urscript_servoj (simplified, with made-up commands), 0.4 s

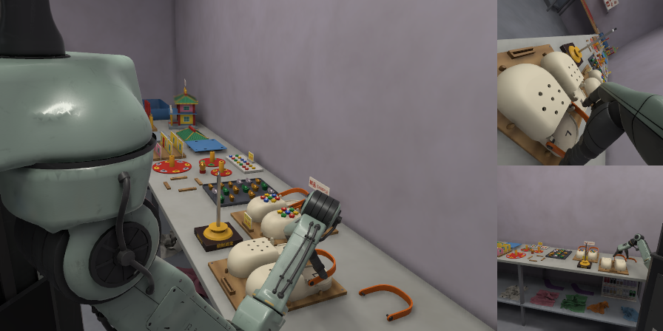R joints -70 28 103 26 -94 -63, 213 618 96, 26 29 -92, -72 69 1, 81, tips 19 -13 147, 20 123 149, 8 52 89, -14 48 79. Torso joints 542. Base. Camera 358 -283 667, -32 89 -33, 94 35 4
servoj([-1.2226, 0.4948, 1.7927, 0.4471, -1.6429, -1.1042])
rq_move(75)
set_thumb([0.019, -0.013, 0.147])
set_index([0.020, 0.123, 0.149])
set_middle([0.008, 0.052, 0.089])
set_ring([-0.014, 0.048, 0.079])
set_torso([0.542])
set_base([0.000, 0.000, 0.0000])

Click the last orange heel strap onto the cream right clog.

servoj([-1.0760, 0.6692, 1.6016, 0.5570, -1.7597, -1.1359])
rq_move(70)
set_thumb([0.019, -0.014, 0.147])
set_index([0.019, 0.125, 0.148])
set_middle([0.008, 0.052, 0.090])
set_ring([-0.014, 0.048, 0.080])
set_base([0.000, 0.000, 0.0001])
